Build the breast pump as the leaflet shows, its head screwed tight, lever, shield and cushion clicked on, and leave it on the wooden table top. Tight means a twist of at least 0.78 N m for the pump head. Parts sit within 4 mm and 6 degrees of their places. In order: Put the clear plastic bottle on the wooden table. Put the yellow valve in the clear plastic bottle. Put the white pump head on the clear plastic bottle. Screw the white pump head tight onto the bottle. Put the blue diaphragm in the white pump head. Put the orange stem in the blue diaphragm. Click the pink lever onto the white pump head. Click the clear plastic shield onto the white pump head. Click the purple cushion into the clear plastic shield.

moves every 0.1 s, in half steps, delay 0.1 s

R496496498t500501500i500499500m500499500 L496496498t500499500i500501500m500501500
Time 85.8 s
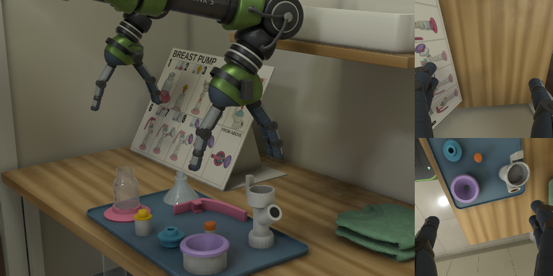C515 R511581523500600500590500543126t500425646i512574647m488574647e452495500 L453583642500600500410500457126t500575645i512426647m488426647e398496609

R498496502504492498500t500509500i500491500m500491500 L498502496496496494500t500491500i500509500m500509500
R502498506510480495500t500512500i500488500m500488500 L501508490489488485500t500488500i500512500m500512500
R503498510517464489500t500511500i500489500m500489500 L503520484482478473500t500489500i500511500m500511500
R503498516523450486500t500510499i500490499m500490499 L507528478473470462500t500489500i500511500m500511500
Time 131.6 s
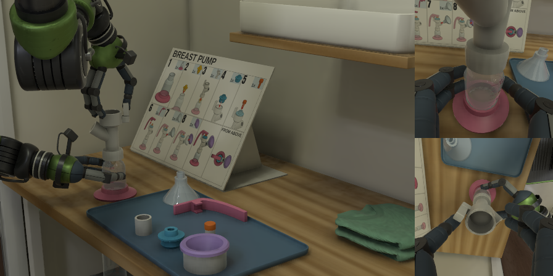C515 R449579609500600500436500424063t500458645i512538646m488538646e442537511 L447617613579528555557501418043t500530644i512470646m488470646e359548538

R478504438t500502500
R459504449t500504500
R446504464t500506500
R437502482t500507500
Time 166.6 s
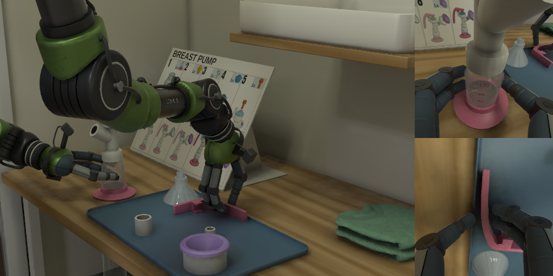C515 R508623579500600499431500427023t500479645i512520646m488520646e457543493 L445617613592531524525500403044t500530644i512469646m488470646e364546553

Rm500496500
Rt500504500i500496500m500496500
Rt500504500i500496500m500496500
Rt500504500i500496500m500496500
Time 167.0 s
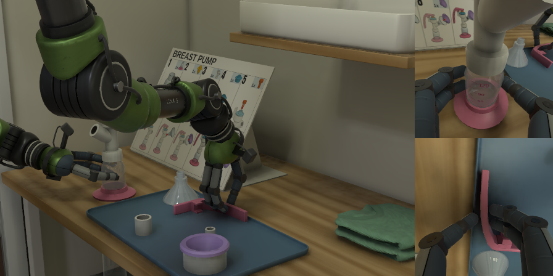C515 R508623579500600499431500427014t500484645i512515646m488515646e457543493 L445617613592531524525500403044t500530644i512469646m488470646e364546553

Rt500504500i500496500m500496500
Rt500502500i500496500m500500501
Rt500499500i500496500m500501500
Rt500503499i500498499m500497499
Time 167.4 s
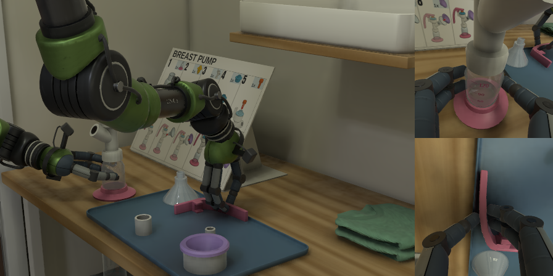C515 R508623579500600500431500427009t500486646i512512647m488514647e457543493 L445617613592531524525500403044t500530644i512469646m488470646e364546553

Rt500509496i500495497m500492497
Rt500515494i500491496m500488496
Rt500515493i500490496m500489495
hold
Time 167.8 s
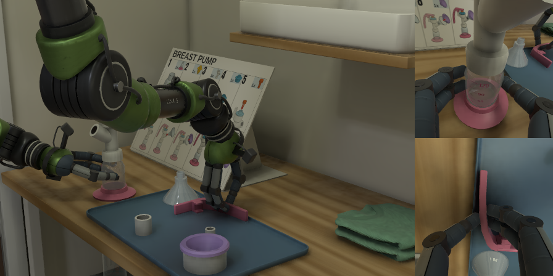C515 R508623579500600499431500427006t500488645i512511646m488512646e457543493 L445617613592531524525500403044t500530644i512469646m488470646e364546553

Rt500513494m500489495
hold
hold
R498478498 L500500498
R498456498500502500500 L500502498
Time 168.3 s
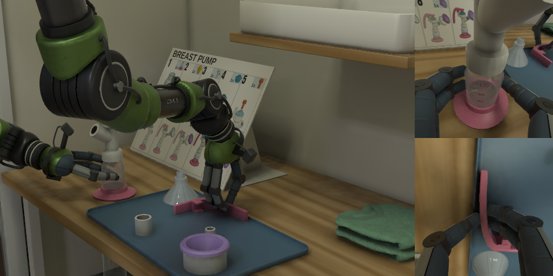C515 R508623579500600499431500427006t500488644i512511646m488512646e457543493 L445617613592531524525500403044t500530644i512469646m488470646e364546553

R496438500502512506500
R490434499505526514500 L498504498
R486448501506544522500 L498506498
R482464501508556531500
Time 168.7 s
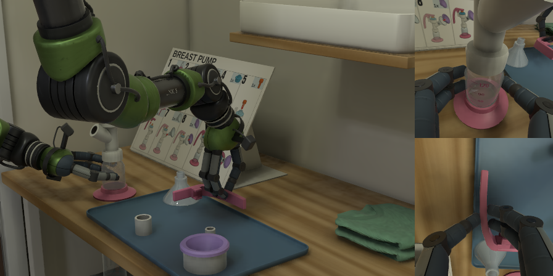C515 R507614580497600501427499432006t500489644i512511646m488512646e456544491 L445617613592531524525501403044t500530644i512469646m488470646e364546554

R480476503510564535500
R478482502510568535500
R476482502510568535500
R476482502508568535500
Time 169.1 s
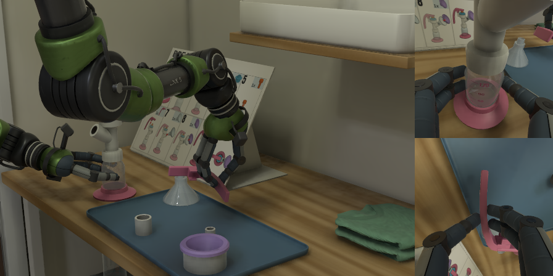C515 R503609580481598510409486460006t500489644i512511646m488512646e457544492 L445617613592531524525501403043t500530644i512469646m488470646e365546554

R476482504508568537500
R475484508506568536500
R475484512506568536500
R475484514506568536500
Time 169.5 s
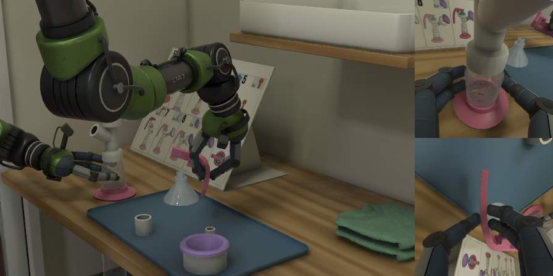C515 R499606581468591525405468497006t500489644i512511646m488512646e458543492 L445617613592531524525501403043t500530644i512469646m488470646e365546554

R473484514505568538500
R473484514503568538500
R475484514501568538500
R475484512501566538500t500512495i500489495
